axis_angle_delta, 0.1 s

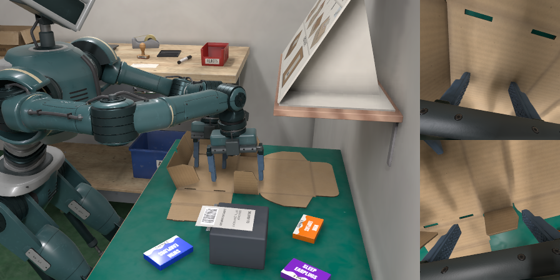R 558 -124 55, 10 1 -100, 100 0 10, 110. L 470 11 17, 1 -28 -96, 100 2 0, 69. Base. Camera 629 -1094 568, -13 91 -39, 99 14 -1

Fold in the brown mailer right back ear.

right position: 0.1 0.0 -0.3; rotation: 0.96 -0.02 -0.28 0.1
left position: 0.0 0.0 -1.6; rotation: 0.86 0.01 0.51 0.6; gripper: 7.0
base: 0.0 0.0 0.0
